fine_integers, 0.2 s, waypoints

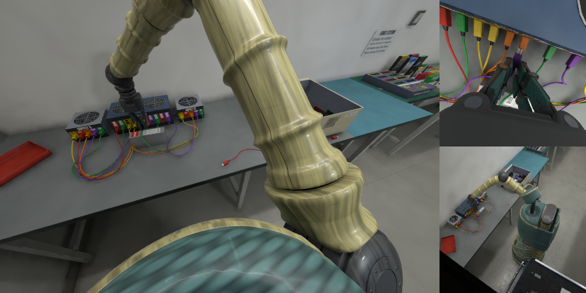R 811 42 81, 0 1 -100, -14 -99 -1, 12. Base. Head -27 46. Camera 121 -37 527, 62 -31 -72, -45 -89 0
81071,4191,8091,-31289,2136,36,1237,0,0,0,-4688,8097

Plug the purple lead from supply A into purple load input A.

80845,1500,7535,-31323,2130,68,0,-10,0,-4,-4661,8098
